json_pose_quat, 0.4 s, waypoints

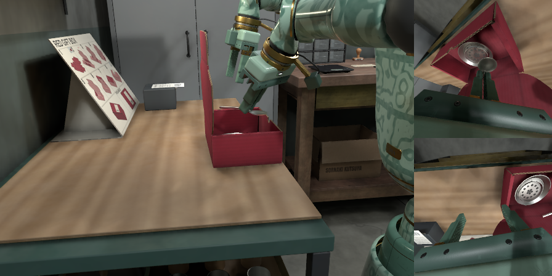R 494 -224 1015, 25 -1 -97, -17 98 -5, 78. L 500 3 983, 38 -41 -83, 74 67 0, 5. Base. Camera 628 738 1163, -5 -95 -32, -100 7 -4
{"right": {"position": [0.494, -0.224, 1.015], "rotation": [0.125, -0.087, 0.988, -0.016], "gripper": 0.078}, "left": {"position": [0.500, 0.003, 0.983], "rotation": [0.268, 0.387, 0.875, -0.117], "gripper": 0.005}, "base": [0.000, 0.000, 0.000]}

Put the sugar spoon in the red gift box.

{"right": {"rotation": [0.125, -0.087, 0.988, -0.015]}, "left": {"position": [0.510, -0.045, 0.940], "rotation": [0.266, 0.412, 0.862, -0.129], "gripper": 0.000}}
